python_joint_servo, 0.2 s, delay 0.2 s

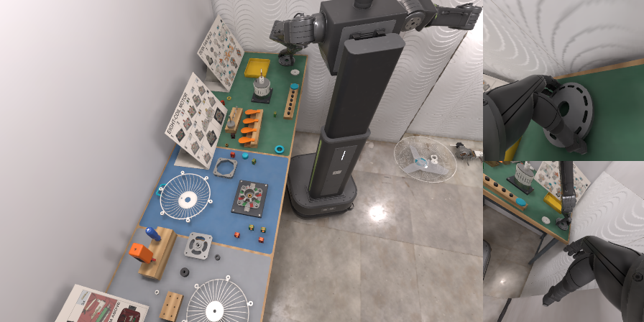R joints 11 77 -33 127 76 -45 -15, 381 -243 212, 0 0 -100, 58 82 0, 81, tips 13 -10 103, 18 89 104, 3 90 105, -11 90 102, -24 88 86. L joints 63 10 -118 49 35 -46 105, 610 127 5, 3 1 -100, -93 -36 -3, 81, tips 13 20 99, 18 -97 98, 3 -99 101, -11 -94 100, -24 -89 85. Torso joints 863. Base. Camera -930 515 1127, 57 1 -82, -12 -99 -9
right.servo_j([0.192, 1.344, -0.573, 2.216, 1.327, -0.790, -0.268])
right.gripper.move(0.081)
right.move_thumb(0.013, -0.010, 0.103)
right.move_index(0.018, 0.089, 0.104)
right.move_middle(0.003, 0.090, 0.105)
right.move_ring(-0.011, 0.090, 0.102)
right.move_little(-0.024, 0.088, 0.086)
left.servo_j([1.097, 0.180, -2.051, 0.853, 0.607, -0.797, 1.834])
left.gripper.move(0.081)
left.move_thumb(0.013, 0.020, 0.099)
left.move_index(0.018, -0.097, 0.098)
left.move_middle(0.003, -0.099, 0.101)
left.move_ring(-0.011, -0.094, 0.100)
left.move_little(-0.024, -0.089, 0.085)
torso.move(0.863)
base.move(0.000, 0.000, 0.000)

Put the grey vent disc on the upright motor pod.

right.servo_j([0.194, 1.343, -0.572, 2.216, 1.327, -0.792, -0.267])
left.servo_j([1.115, 0.202, -2.048, 0.904, 0.603, -0.823, 1.842])
left.move_thumb(0.013, 0.008, 0.103)
left.move_index(0.017, -0.093, 0.100)
left.move_middle(0.003, -0.090, 0.104)
left.move_ring(-0.011, -0.090, 0.101)
left.move_little(-0.024, -0.088, 0.085)
